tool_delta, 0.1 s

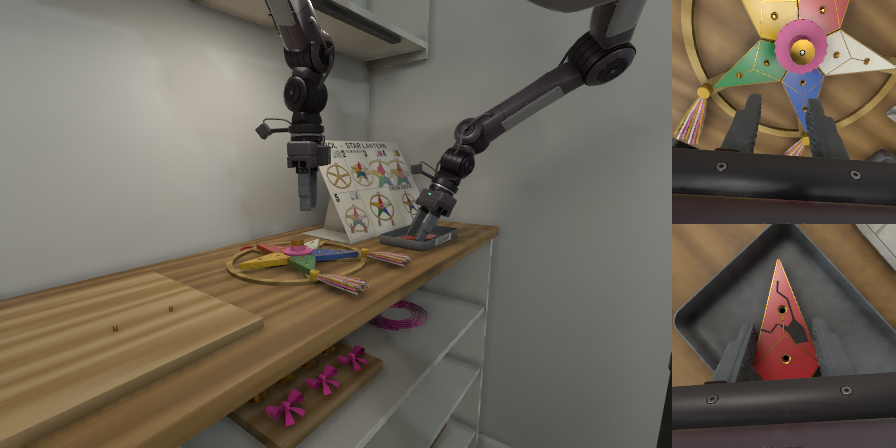R 204 204 872, -49 86 -10, -19 0 98, 47. L -57 95 703, 0 100 0, 20 0 98, 38. Base. Camera 1085, 0 19 98, 100 1 0

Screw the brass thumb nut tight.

R499501500500500500519 L473486485500500500500 B500500500
